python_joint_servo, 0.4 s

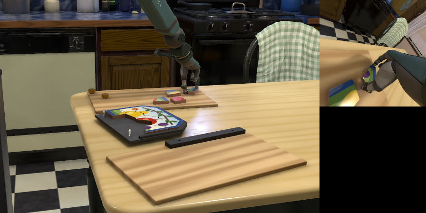R joints -44 108 30 4 -7, 545 490 772, 6 -4 -100, 64 77 1, 41, tips 15 9 124, 16 84 125, 6 45 62. Torso joints 877. Base. Camera 409 -1138 1198, 1 96 -29, 100 0 2
arm.servo_j([-0.775, 1.884, 0.532, 0.069, -0.125])
arm.gripper.move(0.041)
arm.move_thumb(0.015, 0.009, 0.124)
arm.move_index(0.016, 0.084, 0.125)
arm.move_middle(0.006, 0.045, 0.062)
torso.move(0.877)
base.move(0.000, 0.000, 0.000)

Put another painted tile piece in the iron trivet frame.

arm.servo_j([-0.804, 1.843, 0.667, -0.118, -0.623])
arm.gripper.move(0.025)
arm.move_thumb(0.015, 0.023, 0.123)
arm.move_index(0.016, 0.070, 0.124)
